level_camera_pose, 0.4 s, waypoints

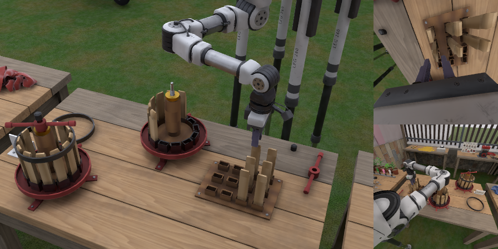R 215 837 984, 0 100 0, -40 0 -92, 28. Base. Camera 1016, 0 62 78, 100 1 0
R554709496500600500460500408028 B500500500

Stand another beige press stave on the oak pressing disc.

R554717496500600500460500408028
